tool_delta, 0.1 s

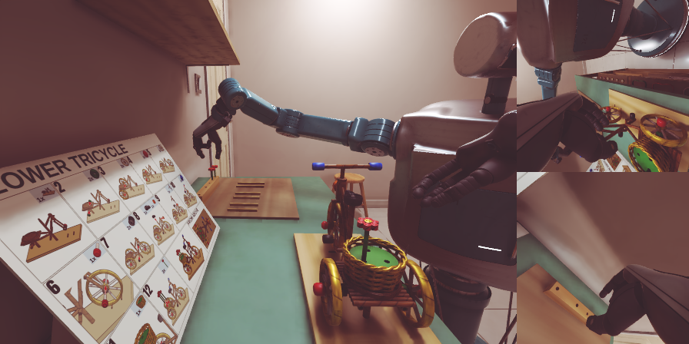R -164 147 795, 7 95 30, -97 0 24, 24, tips 15 20 125, 15 74 125, 7 43 74. L 258 131 337, -75 66 -1, -22 -27 -94, 30, tips 15 -25 124, 21 -69 125, 4 -69 125. Base. Camera 1121, 0 25 97, 100 1 0

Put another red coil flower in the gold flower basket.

R463522519506499519501t500500500m500500499 L500500500500500500501t500500500i500500500m500500500 B500500500
